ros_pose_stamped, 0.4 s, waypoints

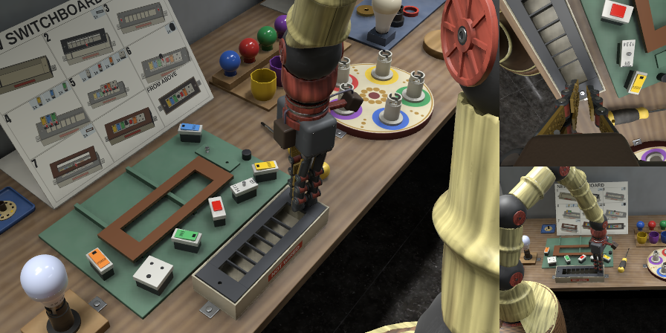R 439 -293 841, 0 0 -100, 95 -31 0, 14. Camera 27 243 1533, 51 -52 -68, -72 -69 -1
pose: {position: {x: 0.4393, y: -0.2925, z: 0.8407}, orientation: {x: 0.808, y: 0.589, z: 0.003, w: 0.000}}
gripper: {position: 0.0144}

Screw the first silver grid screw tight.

pose: {position: {x: 0.4351, y: -0.2938, z: 0.8407}, orientation: {x: 0.531, y: 0.847, z: 0.003, w: 0.000}}
